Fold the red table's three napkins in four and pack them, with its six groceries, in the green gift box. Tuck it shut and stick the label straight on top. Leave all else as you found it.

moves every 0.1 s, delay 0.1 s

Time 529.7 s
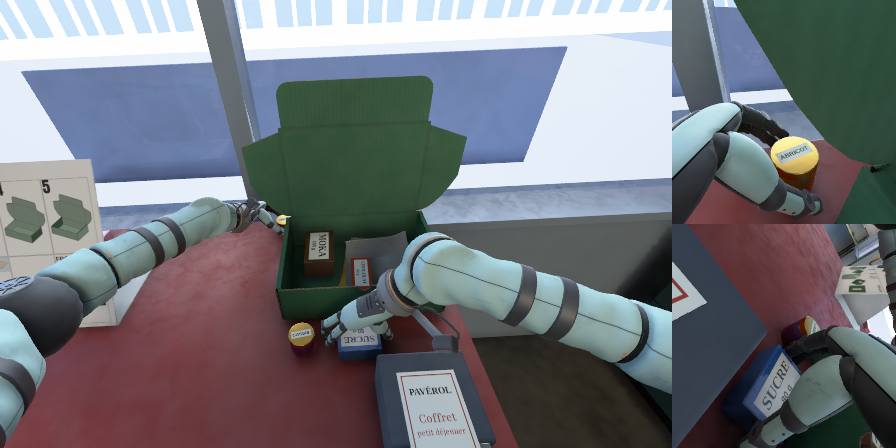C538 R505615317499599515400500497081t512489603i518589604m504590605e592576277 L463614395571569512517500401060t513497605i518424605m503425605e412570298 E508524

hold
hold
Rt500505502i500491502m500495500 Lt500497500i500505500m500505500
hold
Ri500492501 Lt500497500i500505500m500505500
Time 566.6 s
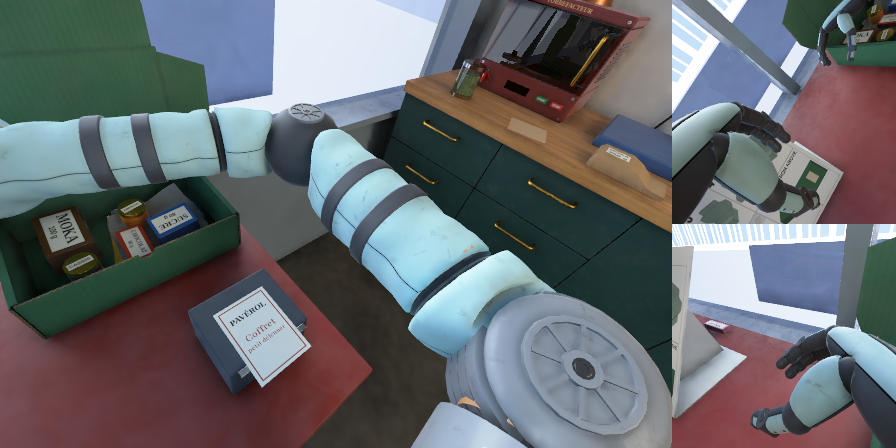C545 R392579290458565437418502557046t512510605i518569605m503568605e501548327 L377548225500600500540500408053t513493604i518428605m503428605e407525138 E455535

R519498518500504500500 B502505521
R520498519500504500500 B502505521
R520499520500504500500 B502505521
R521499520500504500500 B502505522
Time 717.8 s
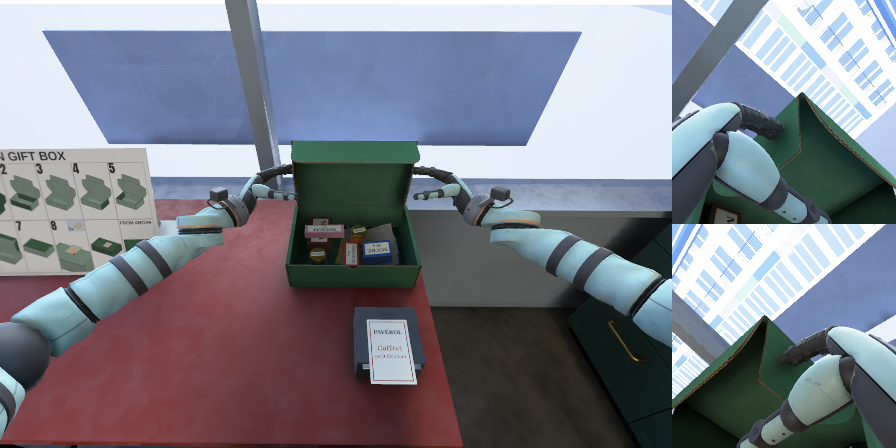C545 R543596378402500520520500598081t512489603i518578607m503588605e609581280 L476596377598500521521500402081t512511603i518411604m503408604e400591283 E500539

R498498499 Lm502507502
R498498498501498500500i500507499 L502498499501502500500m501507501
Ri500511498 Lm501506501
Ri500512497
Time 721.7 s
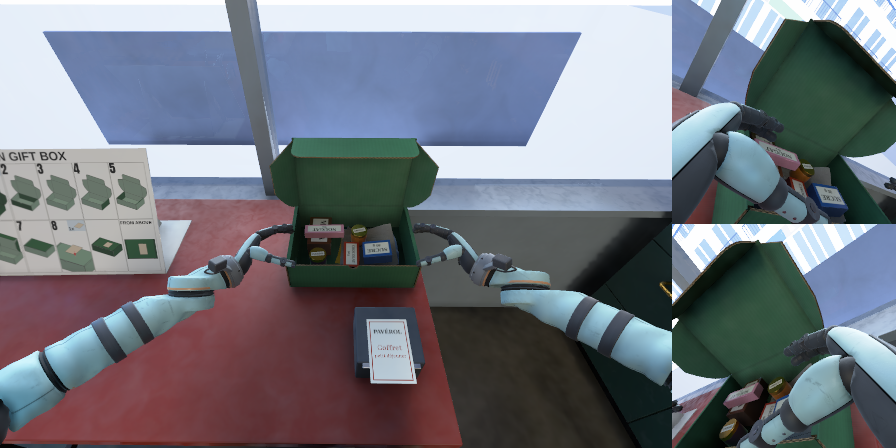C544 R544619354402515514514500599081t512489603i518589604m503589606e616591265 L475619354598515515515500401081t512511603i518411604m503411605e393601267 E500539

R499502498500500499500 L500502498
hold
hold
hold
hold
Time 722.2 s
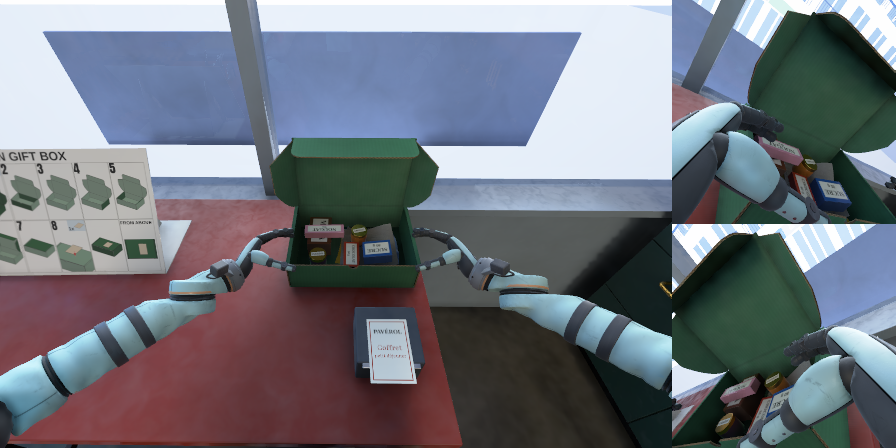C544 R544621353402516514514500599081t512489603i518589604m503589606e616591264 L475622353598516515515500401081t512511603i518411604m503411605e393602266 E500539

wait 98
R506496501501501498500t500503501i500493502m500498500 L493496501500500502500t500492502i500507502m501503500
R514493503501501496500t500508501i500487501m500492499 L485493503501499504500t500487502i500513502m501508500
R521489506502502495500t500511501i500484501m500489500 L478489507503498505500t500484501i500516501m500512500
R526487508503503494500t500512501i500488500m500488500 L474486510503498507500t500488500i500512500m500512500
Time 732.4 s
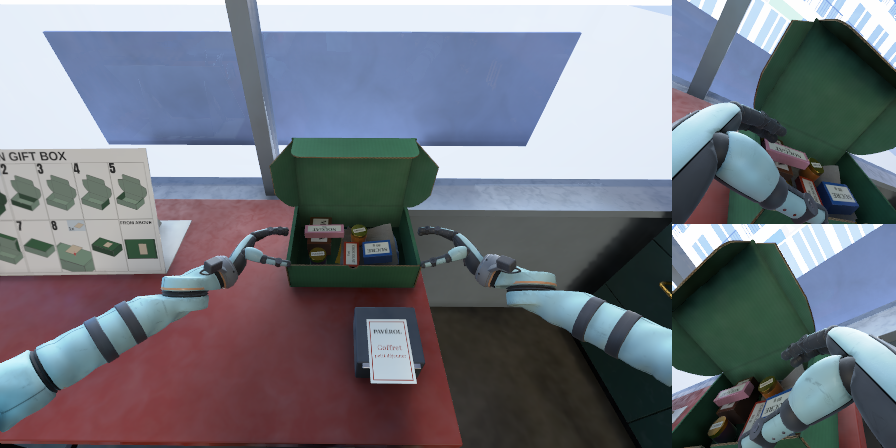C544 R548620355403520515515498599076t512494604i518580605m503584605e618589264 L471620355597520516516502401072t513502605i518419606m504416605e391600266 E500539

R525485511503503493500t500511500i500496500m500489500 L476485512503498508500t500496500i500503500m500511500
R520484513503503492500t500504500i500498500m500495500 L480484514503497508500t500497500i500502500m500505500
R516483516503503492500t500504500m500496500 L483483517503497507500t500498500m500499500
R513481519503503492500i500497500m500499500 L485482519503498507500t500492500i500505500m500499500
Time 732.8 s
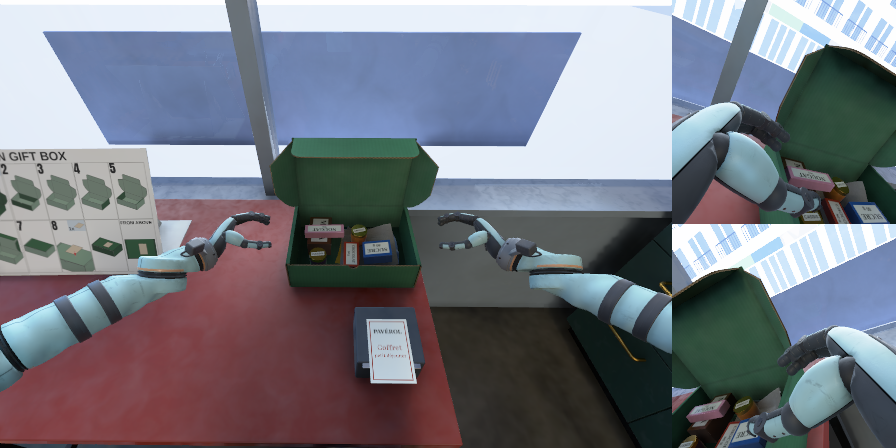C544 R557615360406528520519493598056t512505605i518573605m503573605e621581265 L462615360594529521519508402056t513495605i518426606m504427605e385590269 E500539

R512480522504503492500t501510500i500493500m500497500 L487481522503498508500t500500499i500501500m500502500
R511479524504503492500t501500500i500499500m500499500 L488479524503497508500t500495500i500504500m500504500
R510478525503503493500t501507500i500496500m500497500 L489478525503497508500t500503500i500499500m500503500
R508479526503503493500t500497500i500504500m500501500 L491479526504497508500m500501500
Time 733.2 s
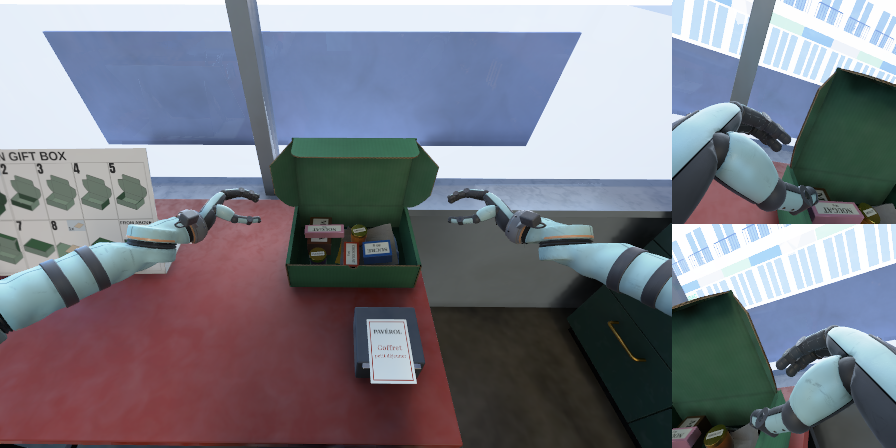C545 R563606371412539526522484596048t513509605i518568605m503571605e621573270 L455606371588539526522515404049t513490605i518430605m504428605e384580275 E500539

R506481526503503492500m500501500 L493480527504497508500
R505482526503503492500 L495482526503497508500
R503484525503503492500 L497485525503498508500
R501487524503503493500 L499488524503498507500
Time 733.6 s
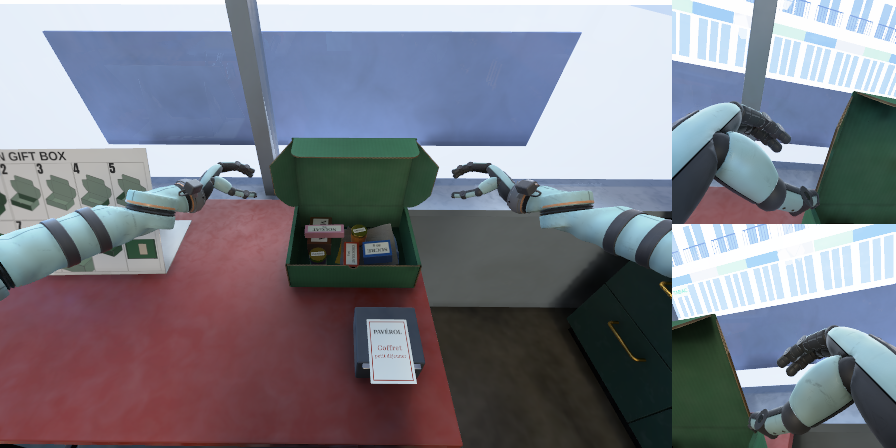C545 R566600382417546531523478595051t513508605i518571605m503572605e617565279 L452600382583547531523522405051t512493605i518429606m504428605e388569284 E500539

R498489524503503494500 L503489524502497506500
R495490523503502494500 L507491523502497506500
R491492522502502494500 L509492522503498506500
R489493519502503495500 L511493519502498505500
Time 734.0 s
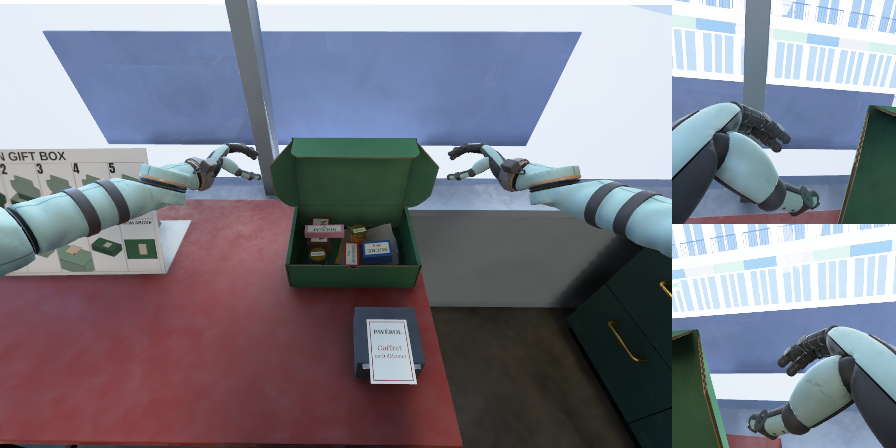C545 R566596393423553536524472593052t513507605i518572605m503572605e610561287 L453596394577553535524528407052t512493605i518429606m504428605e395563292 E500539

R489494513502502496500 L511495513501498504500
R489496508502501497500 L511497506501499503500
R488498503501501498500 L512498502501499502500
R487498501 L512498501
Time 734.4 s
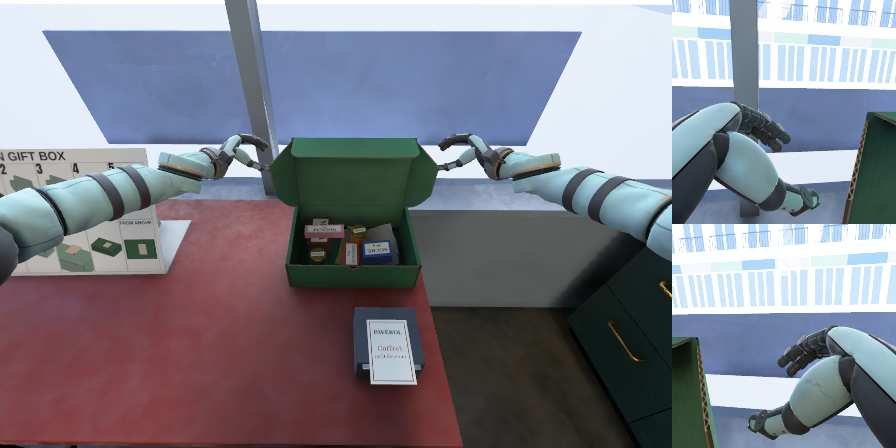C545 R561594400427557539524468592052t513507605i518572605m503572605e604560292 L458594401573557538523532408052t512493605i518429606m504428605e402560297 E500539

R489498500 L510498500
R492499499 L507498499
hold
R499498498 L501499498
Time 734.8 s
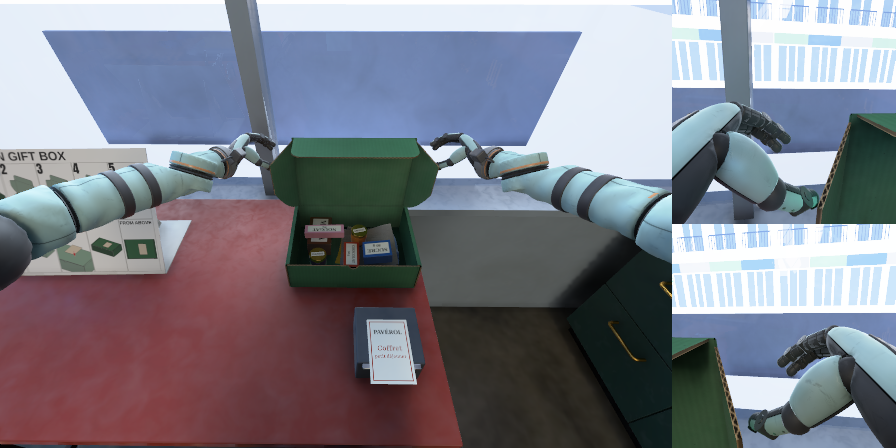C545 R557594401428557539524468591052t513507605i518572605m503572605e602560294 L462594401572557539524532408052t512493605i518429606m504428605e405560298 E500539

hold
hold
R498498498 L501498497500501500500
R496499496500499499500 L503498496501502501500
R495498494500497499500 L505498495501502501500
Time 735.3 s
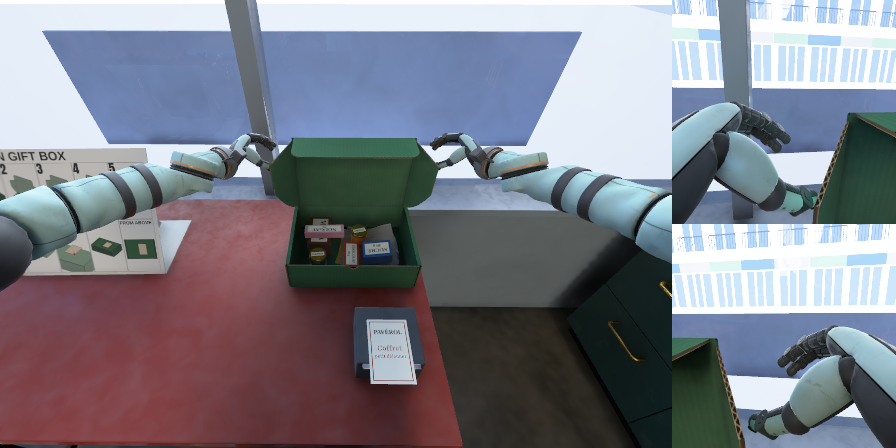C545 R556594401428557539524468591052t513507605i518572605m503572605e602560294 L463594401572557538523532408052t512493605i518429606m504428605e405560298 E500539

R494498494501496499500 L506498494500503501500
R493498494501496499500 L507498493500504501500
R492498494501495498500 L507498494501505502500
R492498494501494498500 L508498495501507502500
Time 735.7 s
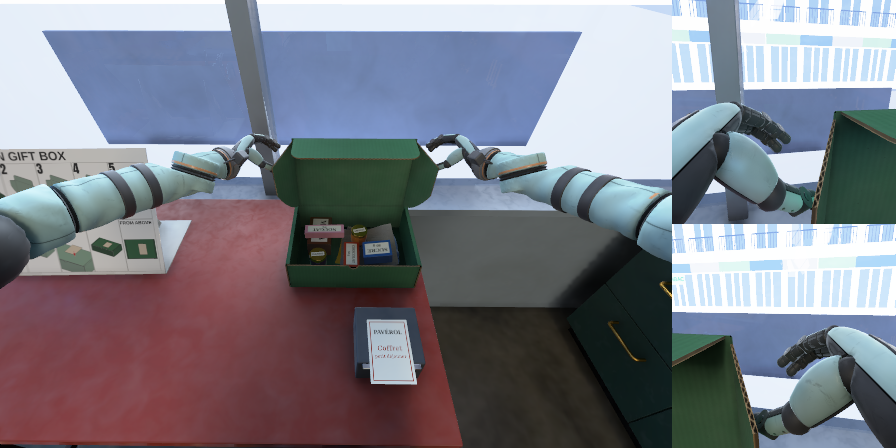C545 R554594399427558536519467592052t513507605i518572605m503572605e602559293 L465594399573559536519533407051t512493605i518429606m504428605e405560298 E500539

R492498495500493498500 L508498495501508503500
R492498495500492497500 L508498495501508503500t502501500
R491498495501492497500t501499499 L508499495500508503500
R491498496501492497500 L508498496500507502500
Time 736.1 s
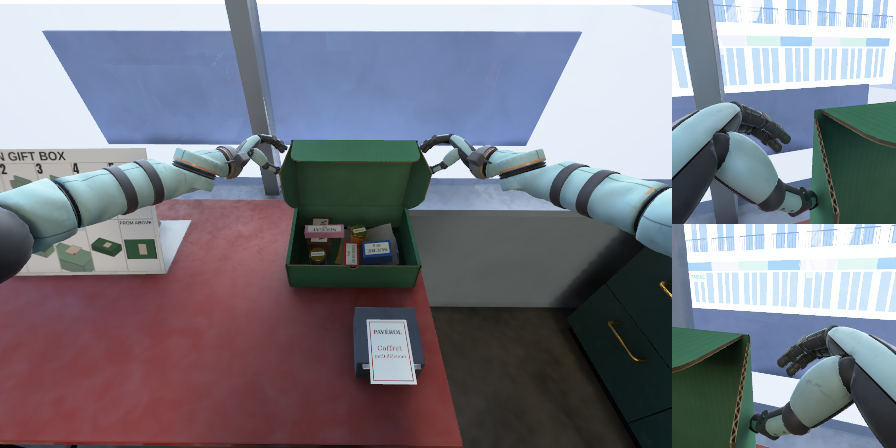C545 R550594397426561529508465594052t512508605i518572605m503572605e601558294 L469594397574561528507535407051t511493605i518429606m504428605e406558299 E500539

R491498497500492497500 L508498496501507502500
R490498497500493497500t502499500 L508498496501507503500
R490498496501494498500 L509498496501507503500t503501500
R491498496502494498500t503499501 L509498496501506502500
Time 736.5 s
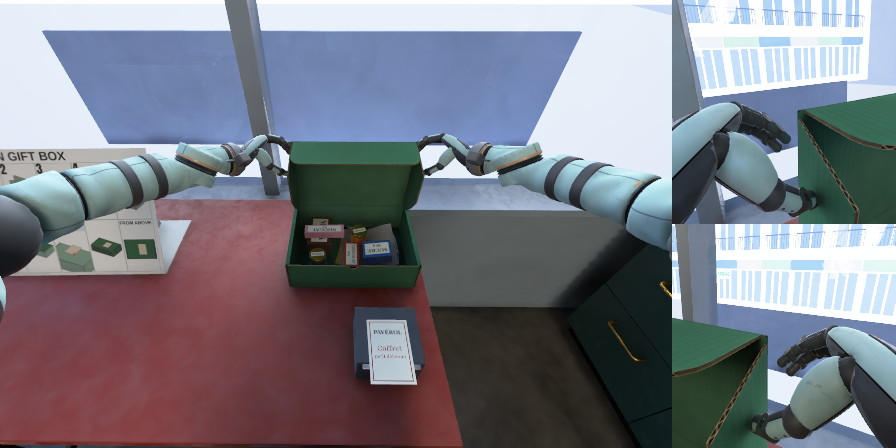C545 R547594396426564520495465593053t511507604i518572605m503572605e598556296 L472594396574564520495536407052t511493605i518429606m504428605e409556301 E500539

R491498497501494498500t504500501 L508498496501505502500t504501500
R492498497501495498500 L508498497501505502500
R494498497501497499500 L506498498
Rt505501500 L503498498500501500500t505499500
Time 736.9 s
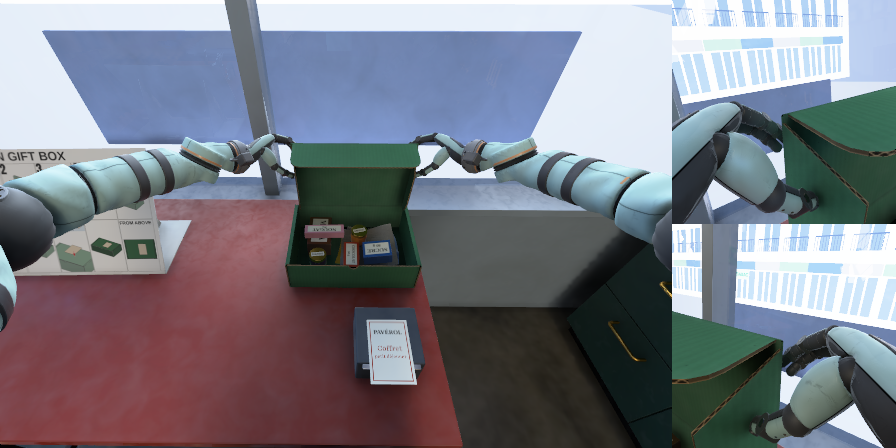C545 R544594395426566515487463592053t511506604i518572605m503572605e595556298 L475595395573566515486537408052t511494604i518429606m504428605e413556302 E500539

hold
hold
R498498498
Rt505501500 L501499497t505499500
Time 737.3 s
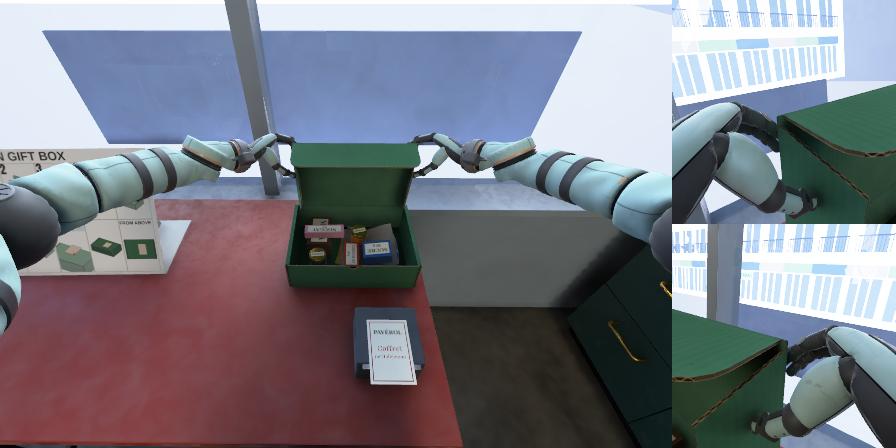C545 R543594395426566514484463592053t512507604i518572605m503572605e594556298 L476594395573567514483537409052t512494604i518429606m504428605e413556302 E500539

R499499495501500500500 L501499495501500500500
R499500492503500500500 L500500493503500500500t505499500
R499501490504501500500t505500501 L500501490505499499500
R499502488506501500500 L499501487506499499500
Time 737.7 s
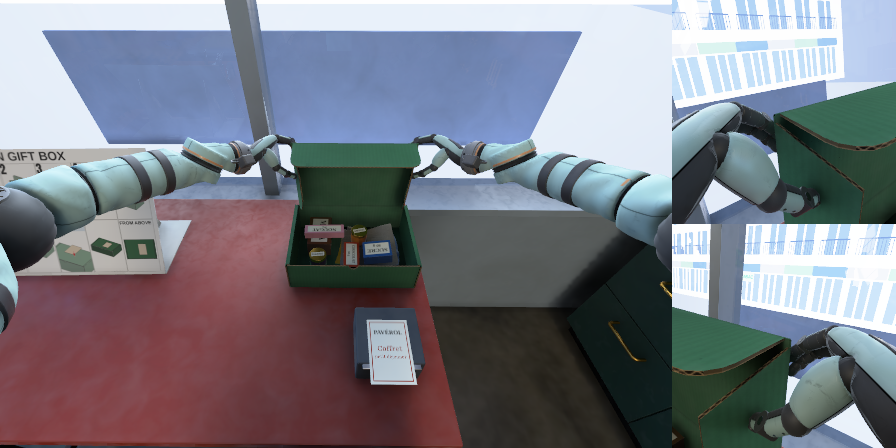C545 R543595393427566515484461591052t513507604i518572605m503572605e596557297 L476595394573567515483539409052t514493604i518429606m504428605e412556302 E500539

R499502487507500501500t503500501 L499502486506500500500t502500500
R500503487506500500500t501500500 L499503488506500500500t501500500
R499503487506500500500 L500503488506500499500
R499503487507500501500 L500503487507500499500t500500501
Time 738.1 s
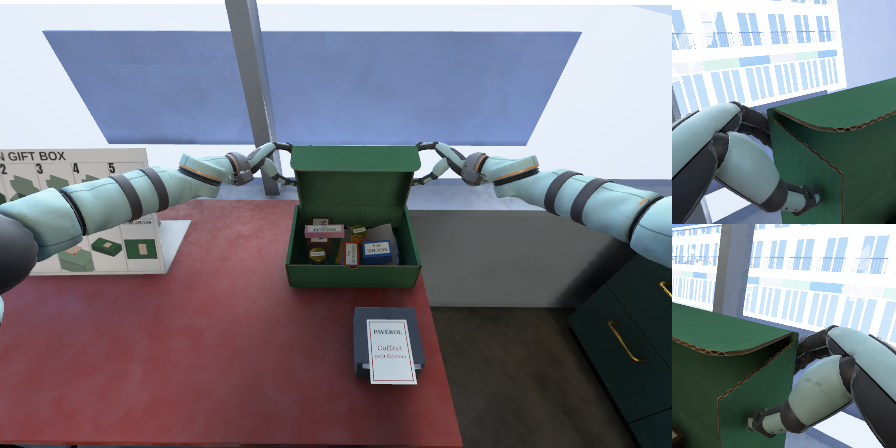C545 R543596389427565522484453587052t515507605i518572605m503572605e602561293 L476596389573565521483547413052t515493604i518428605m504428605e405562298 E500539

R499504488507500501500t500500499 L500504487507500499500t499500501
R500504488506500500500 L500505488507500500500t499500500
R499505488506500500500t499500500 L500505488507500500500
R499505489507500500500 L500505488506500499500t499500500i500501500
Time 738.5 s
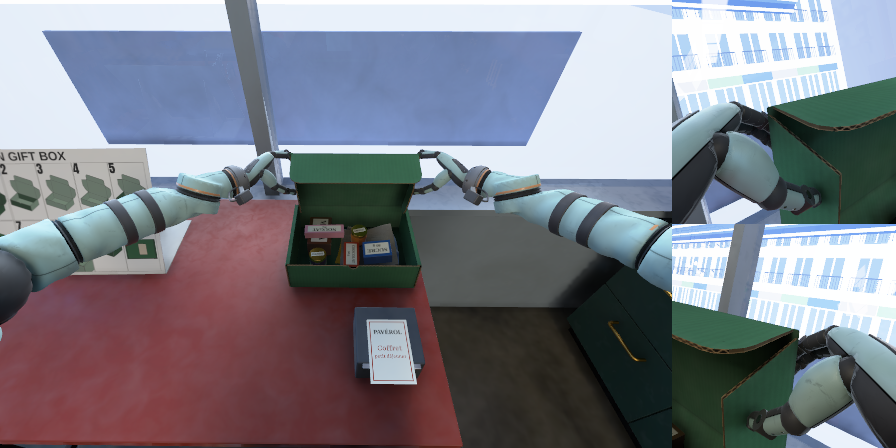C545 R543599384427562528484445582052t514507604i518572605m503572605e607568288 L476599385573562528483555418053t514493605i518427605m504428605e401571294 E500539

R499506489507500500500 L500506489506500499500t500496500i500504500m500502500
R499506489507500501500 L500506489507500500500t500492500i500506500m500503500
R499506489506500501500t499500500 L500507489507500500500t500493500i500505500
R499507489506500500500 L500508490507500499500i500505500m500503500
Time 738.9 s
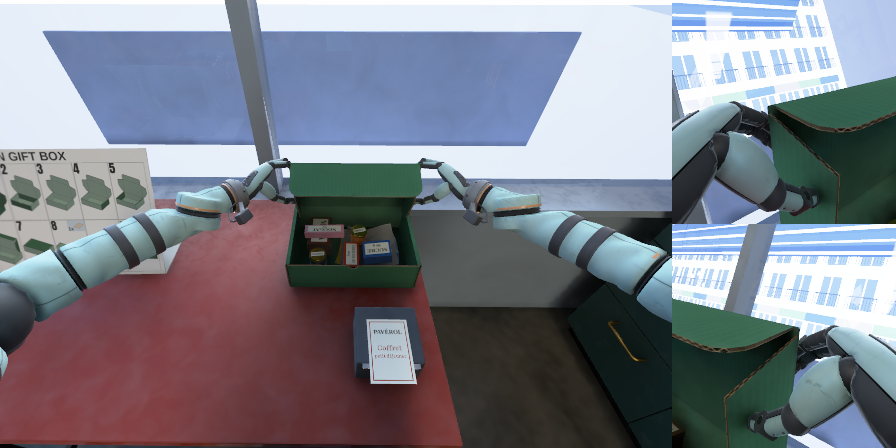C545 R543601380427559534484437576053t513507605i518572605m503572605e609577283 L476601380573559534483563424051t513492605i518427605m504430605e399581289 E500539

R499507490507500500500 L501508490507500499500t501498500i500504500m500501500
R499507491507500500500t501500500i500499500 L500508490507500500500t501500500i500503500
R499507491507500501500 L500508491506500500500t501501500
R499508491507500501500 L500509491506500500500i500502500
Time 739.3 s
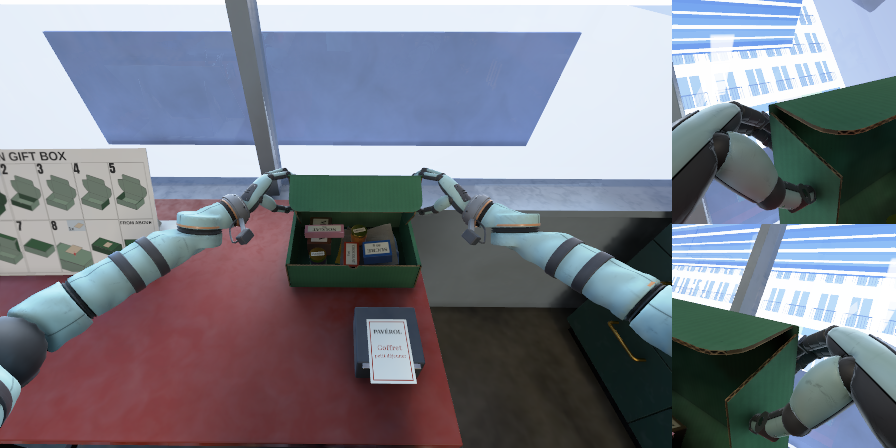C545 R543605376427556540484430569053t512507604i518572605m503572605e609586279 L476605377573555540483571431047t512489605i518428605m504431605e400591283 E500539

R499509491507500500500 L501510491507500500500t501501500
R499508491507500500500 L501510491507500499500t501501500i500501500
R499508492506500500500 L500510492507500499500t501501500
R499509493506500500500t502500500 L500509492506500500500t501501500
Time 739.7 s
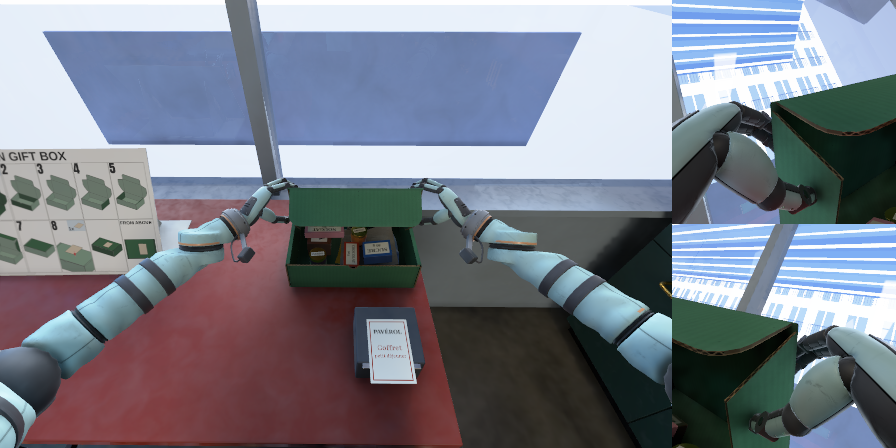C545 R543609373427551545484423561053t512507604i518572605m503572605e607594274 L476609373573551545484577439048t512490604i518428605m504431605e402600278 E500539

R500509493507500500500 L501510493506500500500t501501500
R499510493507500500500 L501510493507500499500
R499510493507500501500 L500510493507500499500
R499509494507500501500 L500510494507500500500
